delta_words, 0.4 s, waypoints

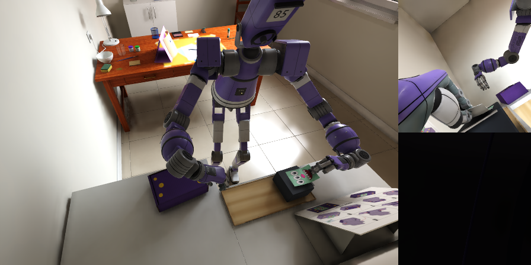R 57 687 348, 9 100 1, 99 -9 9, 20, tips 15 30 124, 21 64 126, 4 64 125, -13 65 122. L 489 733 425, -81 53 -26, 51 85 17, 0, tips 15 -38 124, 23 -49 125, 7 -53 124, -10 -40 60. Base. Camera 1644, -1 75 67, 100 1 0

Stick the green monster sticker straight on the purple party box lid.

R right 0 open 1t500500500m500501501r500501500 L left 2 up 54 near 1 tipnear 1 tipleft 2t501496499i500501500m499502500r500500499 B500500500
